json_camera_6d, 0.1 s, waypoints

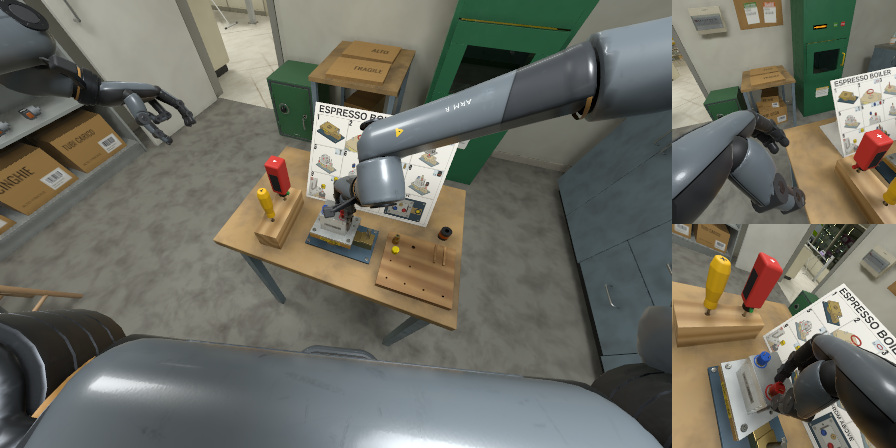R 23 -33 575, 0 56 83, -32 -79 53, 5, tips 16 31 124, 25 61 125, 6 44 75, -13 40 67. L -383 -231 540, 48 60 64, -30 79 -53, 61, tips 17 -8 124, 27 -85 125, 6 -86 124, -13 -40 67. Base. Head 5 56. Camera 1433, 0 -56 -83
{"right": {"position": [0.023, -0.033, 0.575], "rotation": [-0.949, 0.262, -0.177, -0.316, -0.786, 0.531], "gripper": 0.005, "thumb": [0.016, 0.031, 0.124], "index": [0.025, 0.061, 0.125], "middle": [0.006, 0.044, 0.075], "ring": [-0.013, 0.040, 0.067]}, "left": {"position": [-0.383, -0.231, 0.540], "rotation": [0.826, -0.066, -0.559, -0.296, 0.794, -0.531], "gripper": 0.061, "thumb": [0.017, -0.008, 0.124], "index": [0.027, -0.085, 0.125], "middle": [0.006, -0.086, 0.124], "ring": [-0.013, -0.040, 0.067]}, "base": [0.000, 0.000, 0.000], "head": [0.093, 0.977]}

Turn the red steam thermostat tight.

{"right": {"position": [0.023, -0.033, 0.575], "rotation": [-0.949, 0.259, -0.179, -0.315, -0.786, 0.532], "gripper": 0.000, "thumb": [0.018, 0.042, 0.121], "index": [0.024, 0.052, 0.122], "middle": [0.006, 0.044, 0.072], "ring": [-0.013, 0.040, 0.064]}, "left": {"position": [-0.384, -0.230, 0.541], "rotation": [0.831, -0.069, -0.552, -0.288, 0.796, -0.533], "gripper": 0.062, "thumb": [0.017, -0.008, 0.123], "index": [0.027, -0.085, 0.125], "middle": [0.006, -0.086, 0.124], "ring": [-0.013, -0.041, 0.066]}, "base": [0.000, 0.000, 0.001], "head": [0.101, 0.968]}
